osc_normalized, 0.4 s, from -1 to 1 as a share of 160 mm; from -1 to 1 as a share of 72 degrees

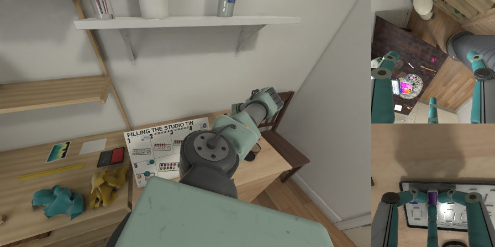R -67 -754 12, 10 -3 -99, -99 3 -10, 20, tips 0 -20 132, 16 9 133, -14 7 132. L 397 389 466, 0 0 -100, 0 -100 0, 142, tips 0 82 147, 71 -41 147, -71 -41 147. Base. Head -74 42. Camera 44 -82 685, 20 -71 -67, -96 -27 0

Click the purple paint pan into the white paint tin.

[0.001, -0.002, 0.070, 0.000, 0.000, 0.000, 0.81, 0.000, -0.011, 0.012, -0.003, 0.020, 0.008, 0.014, 0.000, -0.010, 0.001, 0.003, -0.001, 0.000, 0.000, 0.000, -1.00, 0.000, 0.000, 0.000, 0.000, 0.000, 0.000, 0.000, 0.000, 0.000, 0.000, 0.000, 0.000, 0.000, 0.000]
